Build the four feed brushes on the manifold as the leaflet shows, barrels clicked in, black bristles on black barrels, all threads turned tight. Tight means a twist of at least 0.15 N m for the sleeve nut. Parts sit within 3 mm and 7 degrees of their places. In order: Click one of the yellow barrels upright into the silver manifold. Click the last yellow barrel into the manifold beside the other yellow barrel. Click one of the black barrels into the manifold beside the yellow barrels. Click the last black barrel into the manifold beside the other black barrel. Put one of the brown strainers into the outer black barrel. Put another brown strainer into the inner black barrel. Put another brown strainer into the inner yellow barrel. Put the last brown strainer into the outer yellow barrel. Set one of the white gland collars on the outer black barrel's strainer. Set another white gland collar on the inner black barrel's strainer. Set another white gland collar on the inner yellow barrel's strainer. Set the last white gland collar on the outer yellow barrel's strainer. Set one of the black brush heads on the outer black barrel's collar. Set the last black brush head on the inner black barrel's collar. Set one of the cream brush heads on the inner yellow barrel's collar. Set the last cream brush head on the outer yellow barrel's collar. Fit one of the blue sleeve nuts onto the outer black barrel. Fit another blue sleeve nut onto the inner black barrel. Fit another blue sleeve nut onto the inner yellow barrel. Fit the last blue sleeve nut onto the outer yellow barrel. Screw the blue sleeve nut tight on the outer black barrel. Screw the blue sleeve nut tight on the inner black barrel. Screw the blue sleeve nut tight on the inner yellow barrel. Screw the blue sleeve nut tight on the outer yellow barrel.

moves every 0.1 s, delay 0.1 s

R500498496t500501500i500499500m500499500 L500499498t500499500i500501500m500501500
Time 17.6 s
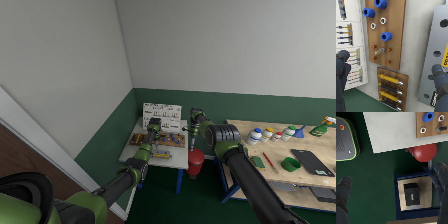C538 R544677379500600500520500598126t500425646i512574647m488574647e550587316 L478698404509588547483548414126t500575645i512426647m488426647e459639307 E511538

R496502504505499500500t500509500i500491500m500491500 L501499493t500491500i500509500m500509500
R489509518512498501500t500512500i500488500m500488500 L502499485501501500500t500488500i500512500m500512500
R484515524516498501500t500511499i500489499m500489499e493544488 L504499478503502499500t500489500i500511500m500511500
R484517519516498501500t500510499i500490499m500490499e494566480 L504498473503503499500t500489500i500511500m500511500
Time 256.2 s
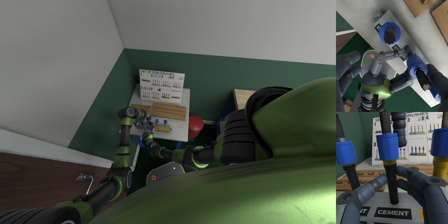C560 R458716344500500600600500500010t500486645i512513646m488513646e530653266 L450701338500600500580500560102t500562645i512442647m488442647e441651241 E478560

L496500485t500496500
Rt500532481 L492500488t500494501
Rm500475487 L488499493
L485499497t500493501
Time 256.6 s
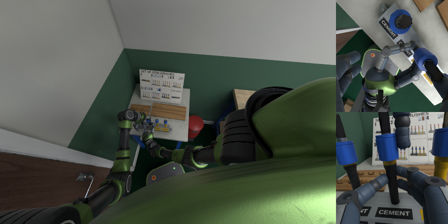C560 R458716344500500600600500500009t500487645i512512646m488513646e530653267 L449701334500600500580500560103t500563645i512442647m488442647e441652238 E478560

L484499502t500492501
L485499506
L487499511t500494501
R503501496 L490499515
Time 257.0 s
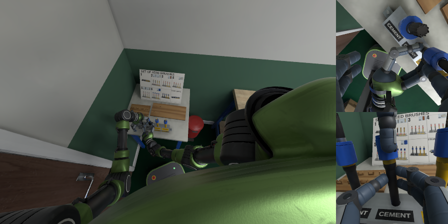C560 R458716345500500600600500500009t500487645i512512646m488513646e530653267 L445701334501600500581500558095t500555646i512442647m488442647e440652239 E478560

L495499517
L500499516t500505500
R501501497500500500500 L505499514t500507500
Rt500531482i500474486 L510499511t500509499
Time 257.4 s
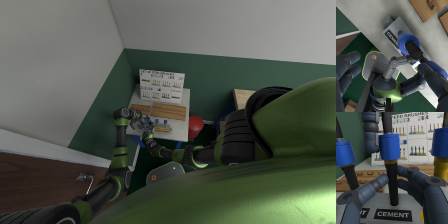C560 R459716344500500600600500500009t500487645i512514647m488513646e530653267 L443701339500600500580500560091t500551646i512442647m488442647e440651243 E478560

L514499506t500510499
L516499502t500510499
L516500497t500509498
L515500493t500508498
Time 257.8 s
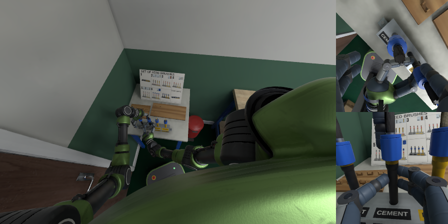C560 R459716344500500600600500500009t500488645i512515646m488514646e531653267 L446701341500600500580500561099t500559646i512442647m488442647e440650245 E478560

L513500488
L510499486t500501500
L505500484t500498500
L501500484t500496501
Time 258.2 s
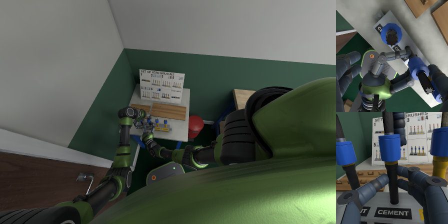C560 R458716344500499600600500500009t500488645i512514646m488514646e530653267 L450701338500600500580500560107t500566644i512442647m488442647e441651241 E478560

L496500486t500494501
L492500489t500493501
L488499493t500491502
Rt500530482m500473486 L486500497t500491502
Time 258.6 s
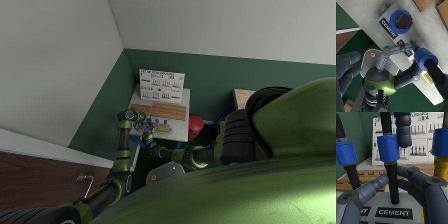C560 R458716344500500600600500500009t500487645i512513646m488514646e530653267 L449701334500600500580500560105t500565644i512442647m488442647e441652238 E478560

L485499502t500490502
R504501498 L485499507t500490502
L486499512t500492501
L489499515
